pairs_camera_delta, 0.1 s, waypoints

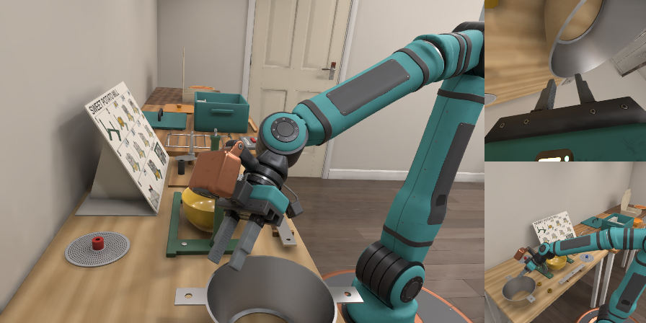R -25 147 519, -42 82 -39, 69 1 -72, 37. Camera 425, 8 -94 -34

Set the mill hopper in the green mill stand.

position x=-3 y=+27 z=+10
